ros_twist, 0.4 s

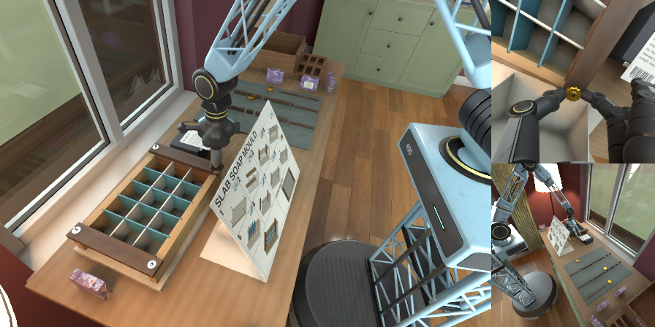R 674 -79 116, 1 1 -100, 18 -98 0, 23, tips 0 -24 176, 30 108 170, 0 23 178, -30 107 170. Base. Camera 549 500 726, 4 -70 -72, -99 -12 6

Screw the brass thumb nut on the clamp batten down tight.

twist: {linear: {x: -0.001, y: 0.001, z: -0.002}, angular: {x: 0.01, y: 0.00, z: -1.78}}
gripper: {position: 0.008}
thumb: {thumb_x: 0.000, thumb_y: 0.000, thumb_z: 0.000}
index: {index_x: 0.000, index_y: -0.004, index_z: 0.002}
middle: {middle_x: 0.000, middle_y: 0.000, middle_z: 0.000}
ring: {ring_x: 0.000, ring_y: -0.016, ring_z: 0.009}
cmd_vel: {linear: {x: 0.000, y: 0.000}, angular: {z: 0.000}}
